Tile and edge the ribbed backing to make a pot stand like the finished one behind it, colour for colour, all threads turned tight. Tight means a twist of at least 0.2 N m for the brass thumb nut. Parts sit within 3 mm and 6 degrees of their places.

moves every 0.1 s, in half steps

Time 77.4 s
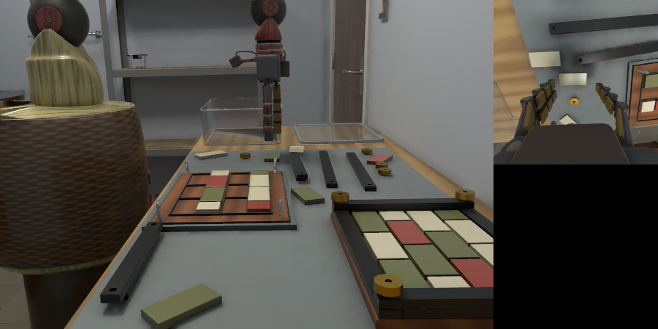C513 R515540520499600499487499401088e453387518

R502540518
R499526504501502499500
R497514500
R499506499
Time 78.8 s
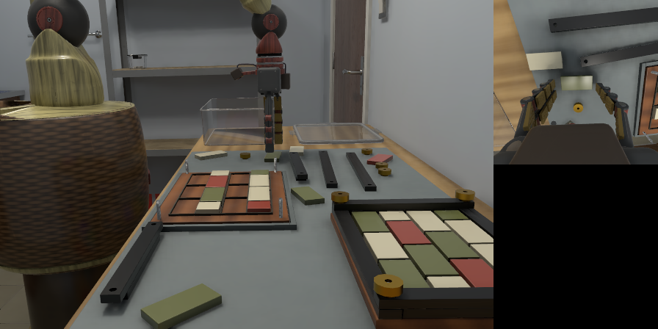C513 R516547523500600500485500401088e457391519

R498504496
R498512493
R497516494
R499514499
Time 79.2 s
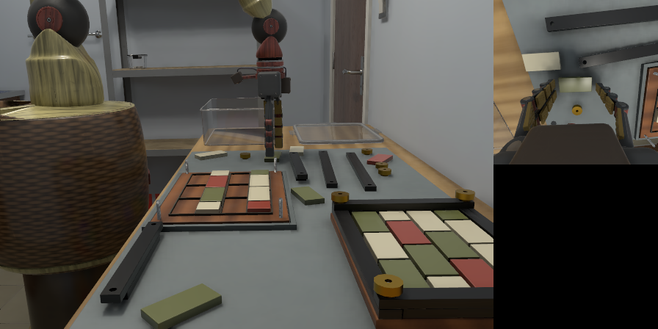C513 R516550522500600500485500401088e459392519

R499512499
R499508499
hold
R497498500
R497498500500500500474
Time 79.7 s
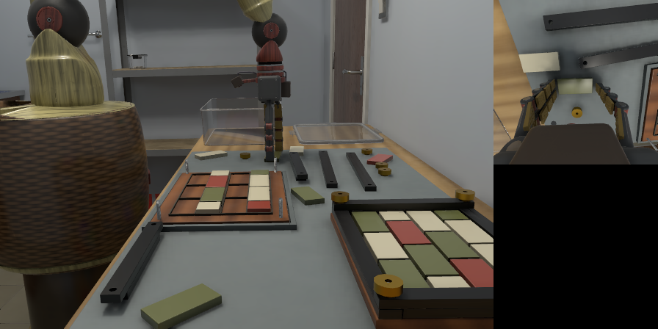C513 R516552522500600500485500401088e460393519

hold
hold
hold
hold
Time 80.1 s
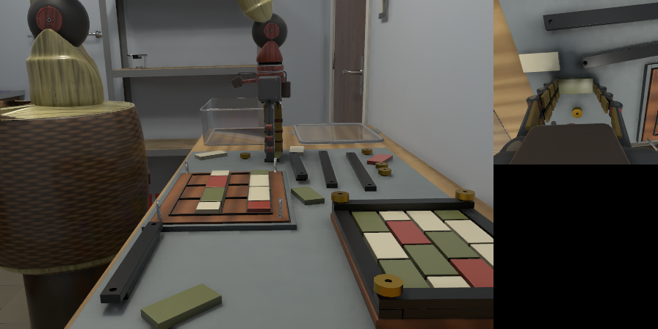C513 R516552522500600500485500401075e460394519

hold
hold
hold
hold
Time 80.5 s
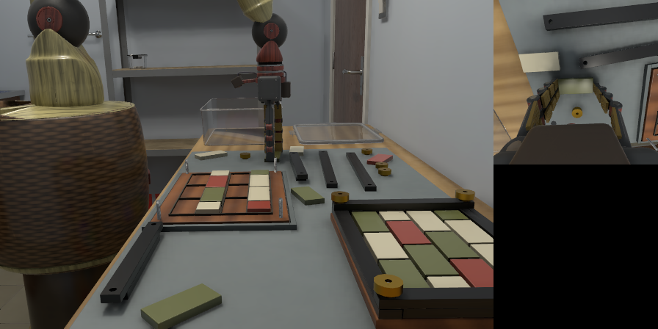C513 R516552522500600500485500401075e460394519

hold
R496478496
R491458489
R476444467501498499500
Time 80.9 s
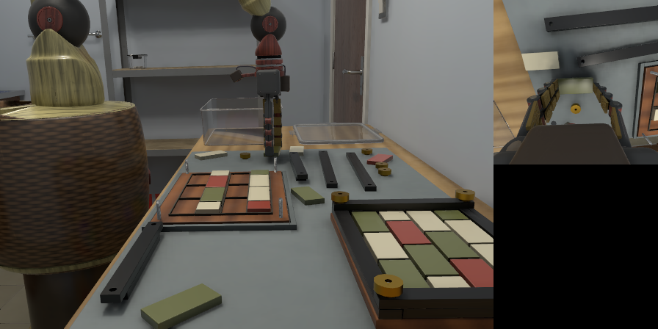C513 R515547521500600500485500401074e458391518

R457444443500496500500
R442454424500494500500
R438466414499494501500
R434480410499494501500
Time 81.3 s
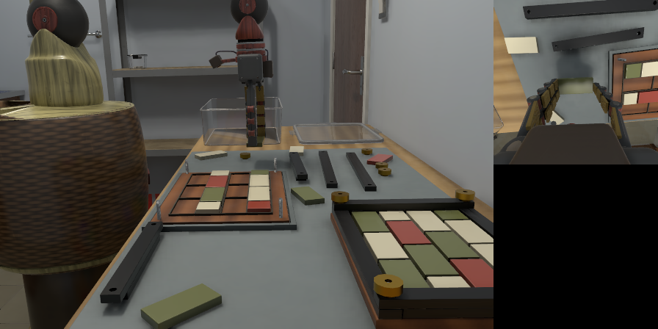C513 R503539505501600501489501401074e446383511

R435486409
R432490409499496501500
R431494407496494502500
R431500407496494502500
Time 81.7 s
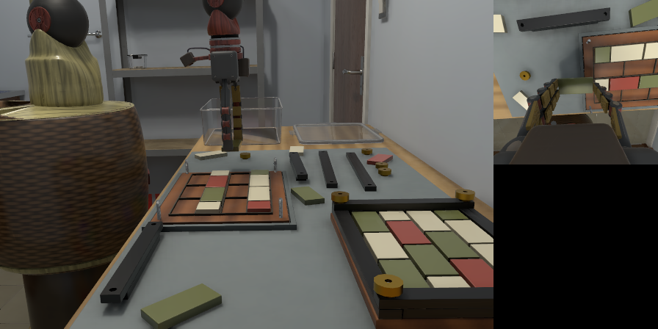C513 R490538487501600501493501400074e437380504

R432506409496496502500
R435512411499496501500
R441520420499496501500
R457526443499496501500
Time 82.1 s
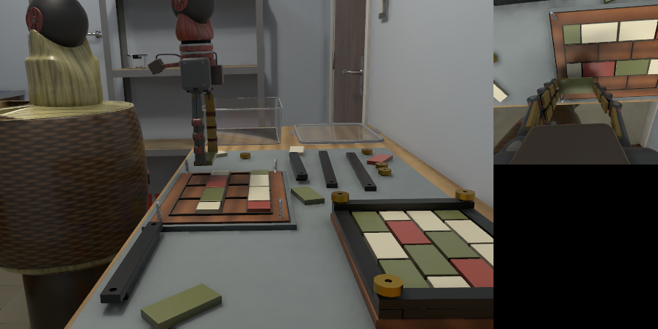C513 R478541470501600502496502400074e433381496

R474528467
R487522488496498502500
R494512497
R499504501
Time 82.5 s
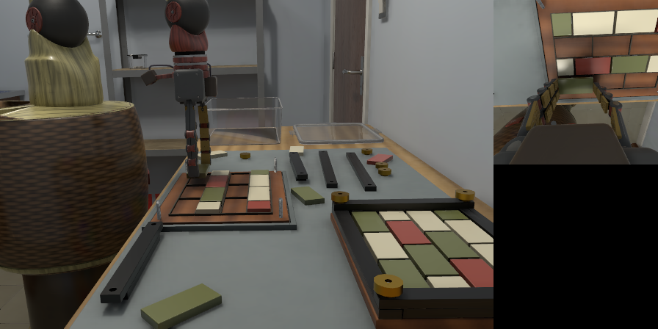C513 R476545467500600500497500400074e435383492

hold
hold
hold
R499506501
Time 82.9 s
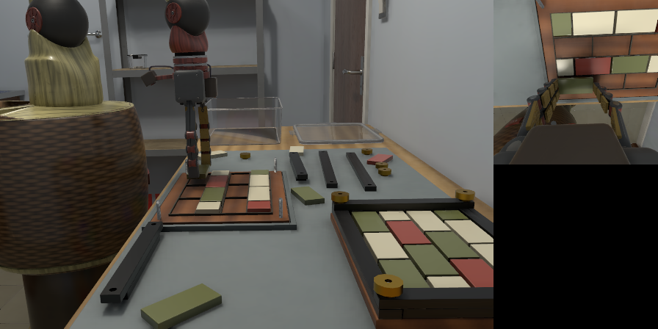C513 R476546467500600500497500400074e435383492

R499512501
R499510501
R497504500
R496502502
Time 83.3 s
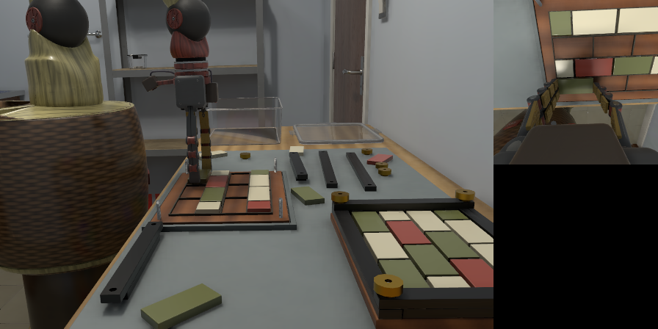C513 R476548467500600500497500400075e437385491

R496504502
hold
hold
R494500503
R493498502
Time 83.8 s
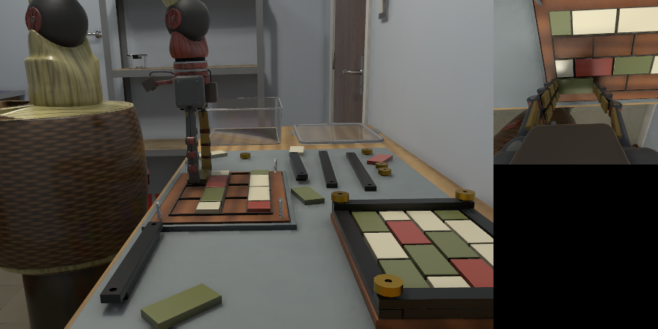C513 R476548467500600500497500400075e437385491

hold
hold
R497500503
R499504501
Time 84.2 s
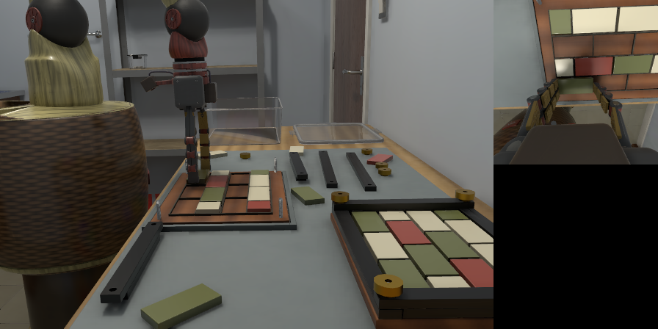C513 R476548467500600500497500400075e437385491

hold
hold
R499500504
R497496506
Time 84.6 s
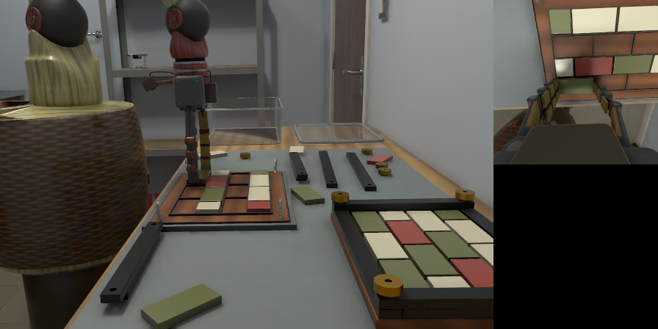C513 R476548467500600499497499400075e437385491

hold
R499498501
R500500500
R499502499
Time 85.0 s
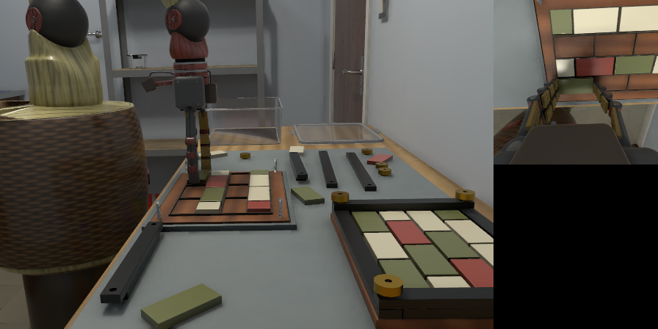C513 R476549467500600500497500400074e437385491

hold
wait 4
R497498503
hold
hold
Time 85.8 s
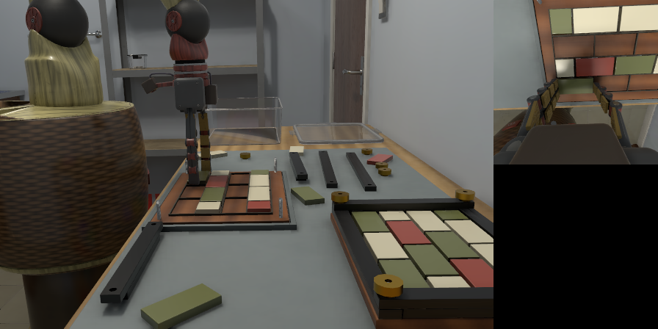C513 R476549467500600500497500400074e438385491

R497496503
hold
R499498501500502500510
R497498500500502500509
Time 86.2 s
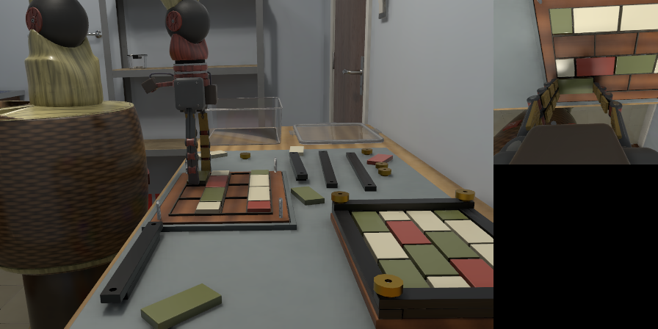C513 R476549467500600500496500400074e438385491

hold
hold
hold
hold
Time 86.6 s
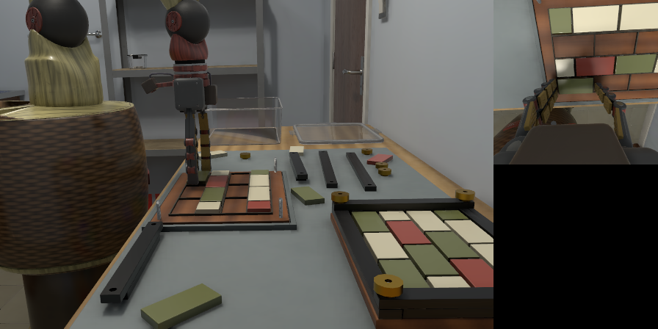C513 R476549467500600500496500400083e438385491

R499496501
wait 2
R499478501
R497456503500498500464
R497428503
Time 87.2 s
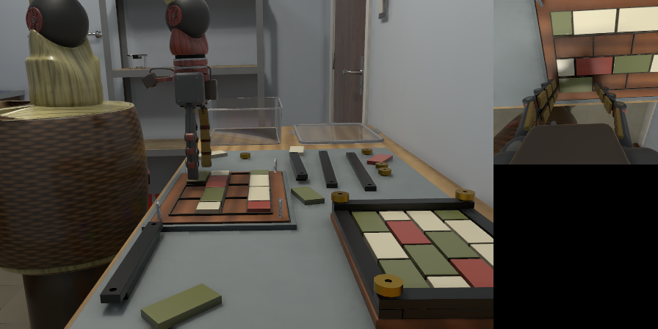C513 R476545467500600500497500400084e435383492

R498414511500496500500
R500424544500488500500
R501448581500480500500
R500472605501474501500
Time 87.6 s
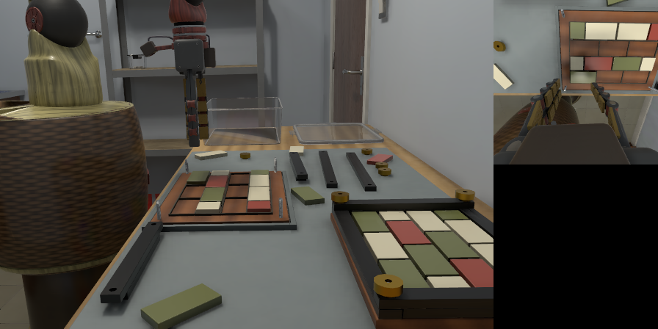C513 R476531475500600499504499400063e423375502

R502484612501474501500
R502494612503474500500
R501500613503472500500
R499506612503472500500
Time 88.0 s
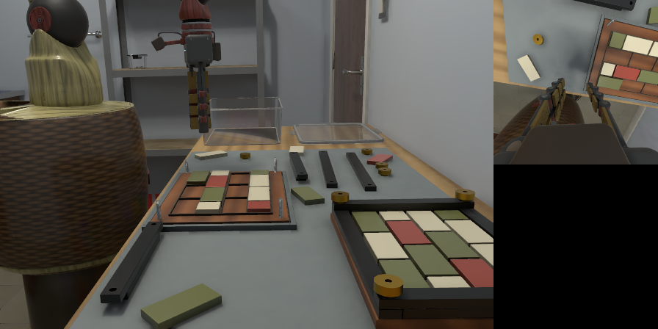C513 R477530498500600499523499403048e420374510

R501514610503474500500
R502522609503474500500
R500528608503474500500
R502540598504474498500
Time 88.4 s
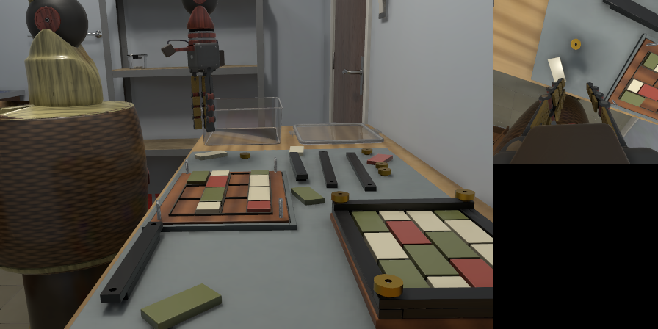C513 R477534520500600498540498408048e423375517

R501550581504476498500
R499550551504482501500
R499542524503488500500
R497528506
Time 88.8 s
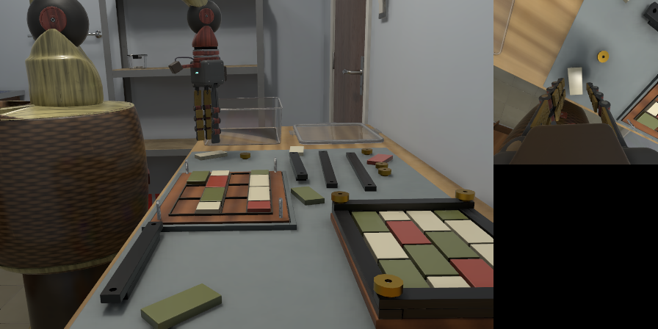C513 R478544531500600499552499414048e433380522

R497514500
R499504499
hold
R499500499
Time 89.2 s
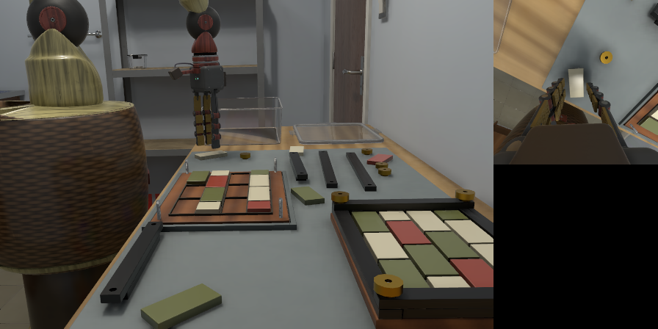C513 R477546531500600499552499415048e435381523

hold
hold
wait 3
R500498494
hold
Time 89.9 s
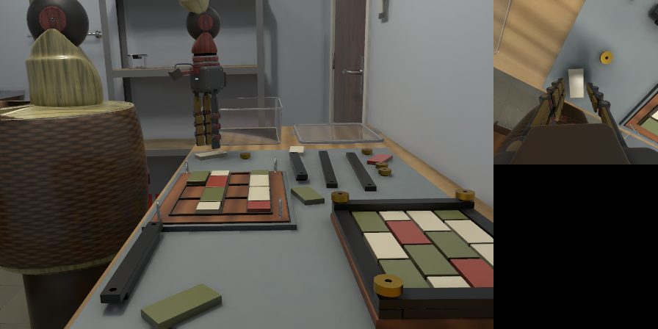C513 R477546531500600500552500415048e435381523

hold
hold
R499504499
R498512496
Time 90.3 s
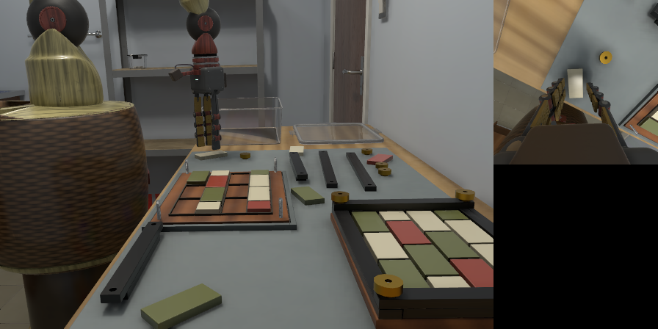C513 R477547531500600500552500415048e435382523

R498518496
R498516496
R499512499
R499508499
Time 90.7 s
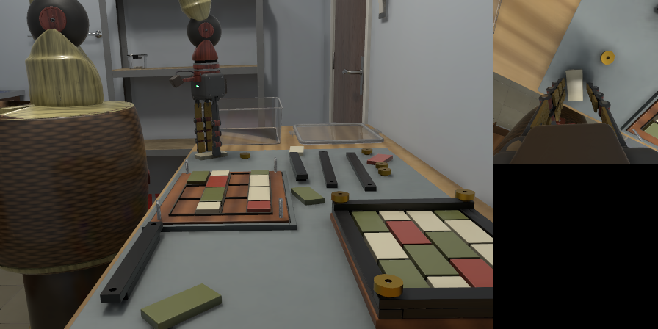C513 R478551531500600500552500415048e439384523

R499504499
hold
hold
R499496499500498500474
hold
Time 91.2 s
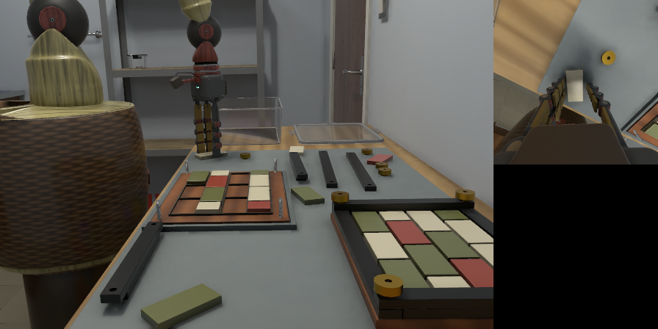C513 R478551531500600499553500415048e440384523

hold
hold
hold
R497498497
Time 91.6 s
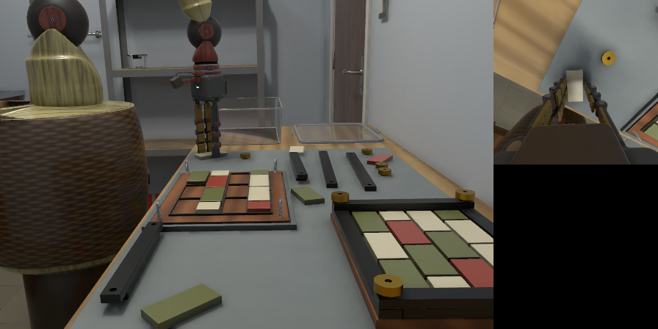C513 R478551531500600499553500415036e440384523

hold
hold
hold
hold
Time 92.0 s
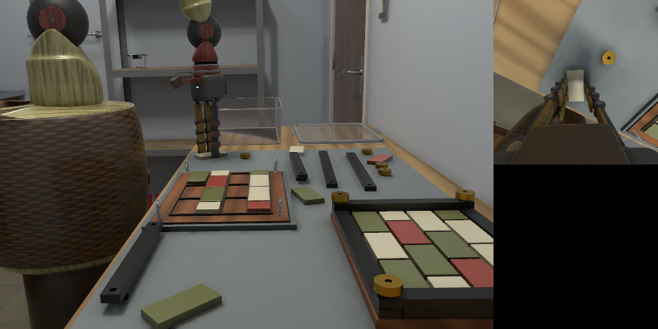C513 R477551531500600500553500415035e440384523

hold
hold
R498480496501498499500
R502462489500492500500
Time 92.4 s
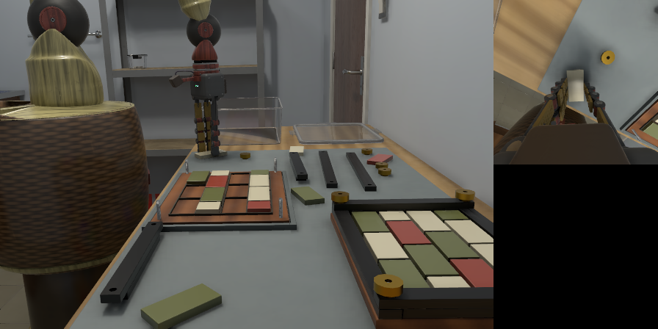C513 R478549530500600500554500416035e439384523

R509448467500480500500
R515448443500470500500
R522456422500466500500
R523468412499464501500
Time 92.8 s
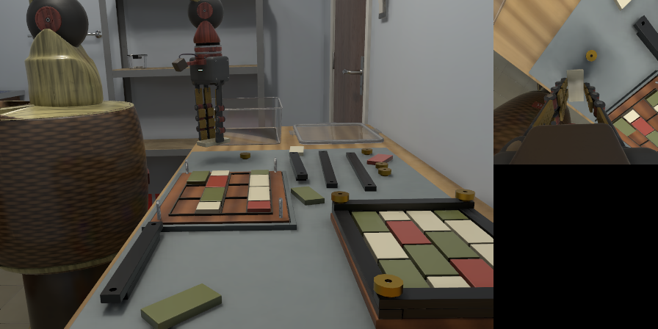C513 R480540521500600501568500426035e431379517

R525478409497464500500
R527484407497464500500
R527488407497462500500
R525492406497462500500
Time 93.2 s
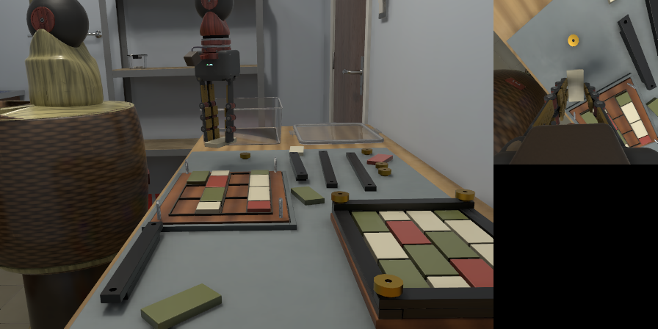C513 R487537500500600501586501449035e433378510

R525494406496462499500
R525498406496462499500
R524502407497464500500
R525506409497464500500
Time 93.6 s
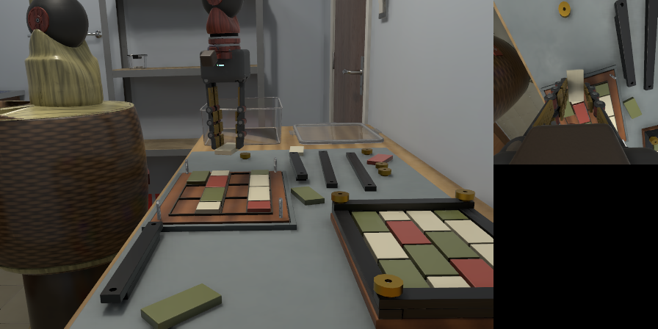C513 R492537482499600501596501473035e437380502

R526512411499464499500
R523518417499466499500
R515524440497472500500
R507526466496482499500
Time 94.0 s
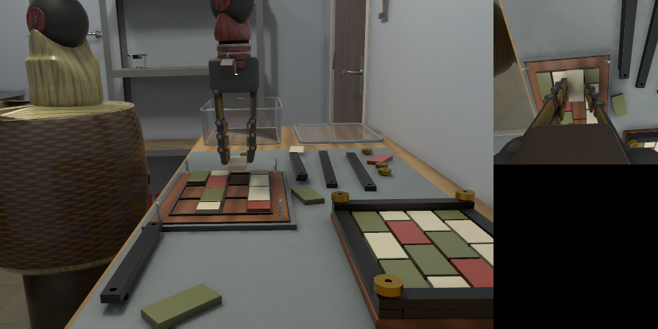C513 R497542467499600501600501495035e443385493

R502520489
R500512497499496499500
hold
R497502500
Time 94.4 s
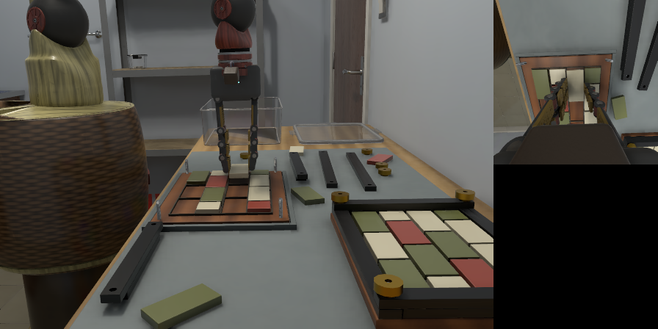C513 R497545466500600500600500498035e446387491

hold
hold
R497496503
hold
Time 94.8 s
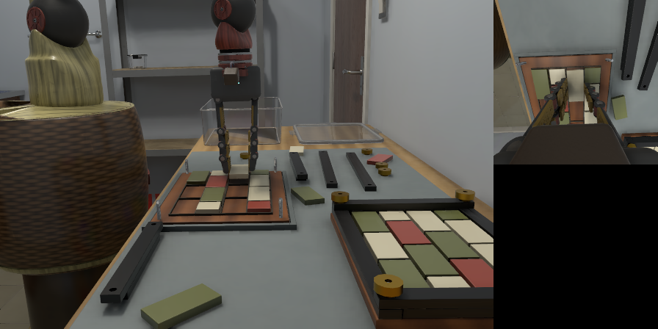C513 R497545466500600500600500497035e446387491

hold
hold
hold
R497496503
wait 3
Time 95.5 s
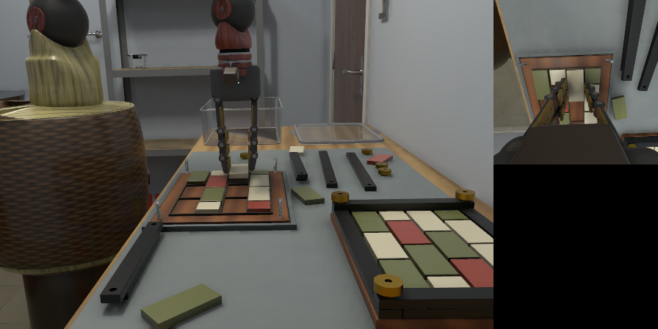C513 R497545466500600500600500497035e446387491

R497502503
R497508503500502500500
R497508500
R497504500
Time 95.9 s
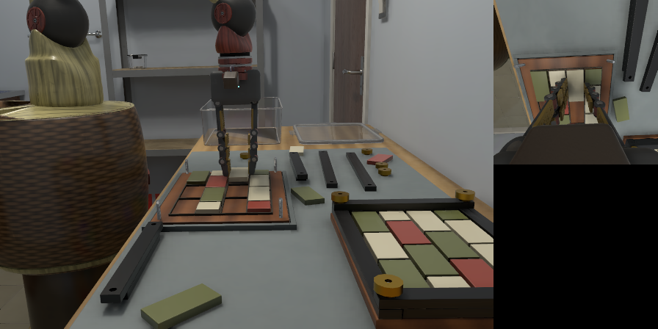C513 R497547466500600500600500497035e447388491

R497500500
hold
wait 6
R499498501500500500510
R499498501500500500509
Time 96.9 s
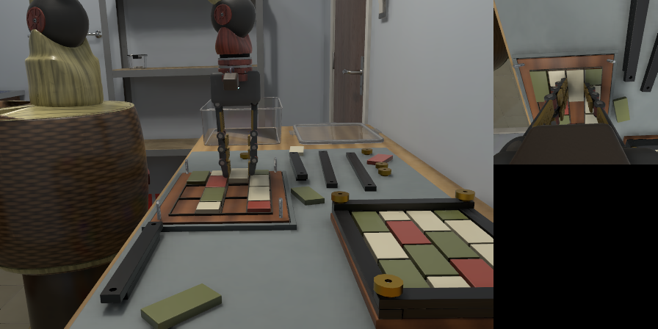C513 R497547466500600500600500497035e447388490

hold
hold
hold
Re515490495
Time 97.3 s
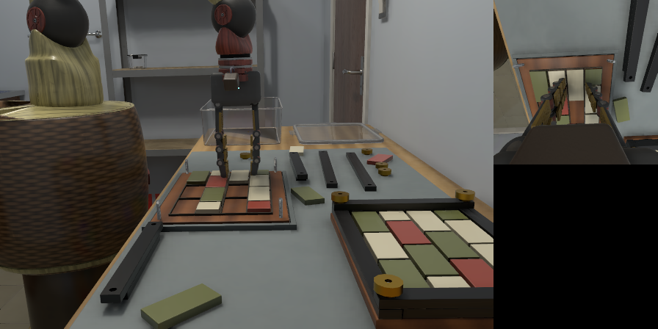C513 R497547466500600500600500497044e447389490

Re515490495
hold
hold
R496496502
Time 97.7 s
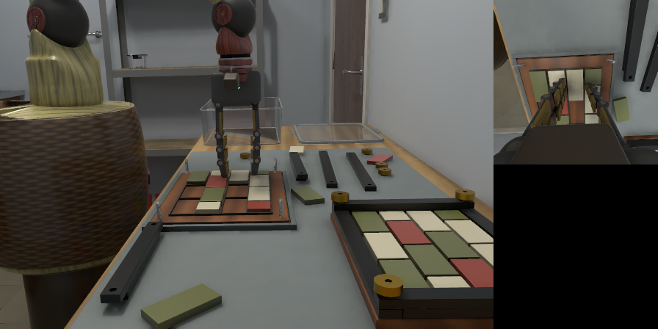C513 R497547466500600500600500497044e449388490

hold
R497494503500500500504
R500482506
R505466513
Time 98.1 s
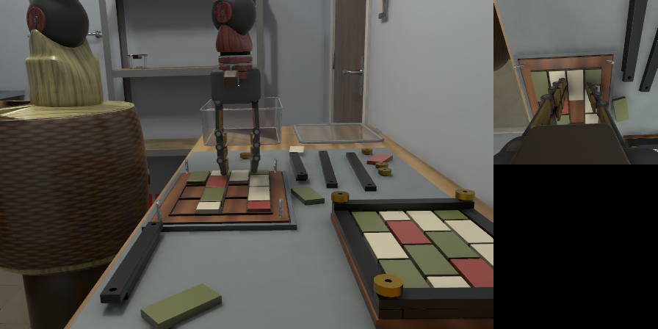C513 R497545467500600500600500497044e448387490

R517460538
R530464567499502499500
R542474589500504500500
R547480596501504499500
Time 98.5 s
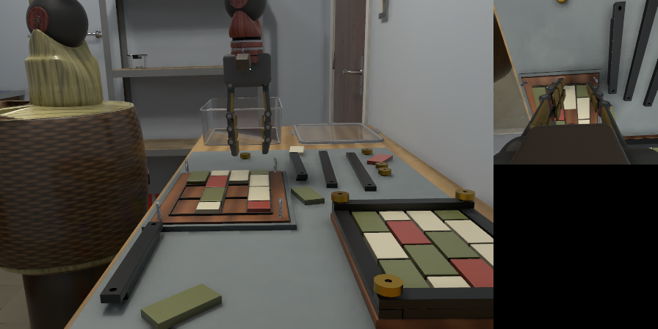C513 R504539481500600499600500495048e447384498

R548486598501504499500
R547490599
R547492599503504500500
R548496600503504500500
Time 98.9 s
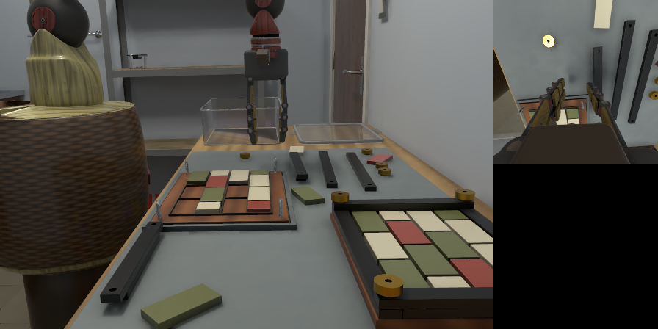C513 R514538501500600499600500492048e451384507

R548498600503504500500
R548502600
R547504599501504499500
R547508596
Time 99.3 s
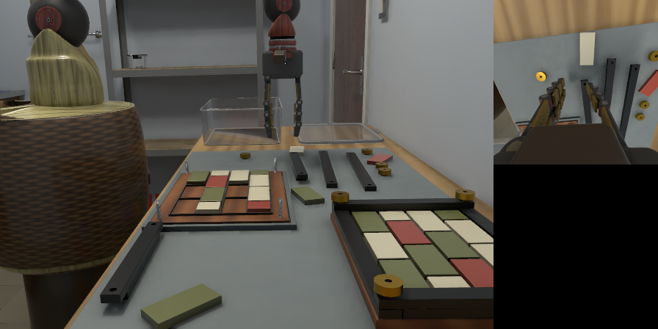C513 R524539521499600499599500489048e457387517

R545512592503504497500
R541518585
R530524561503502500500
R518526536
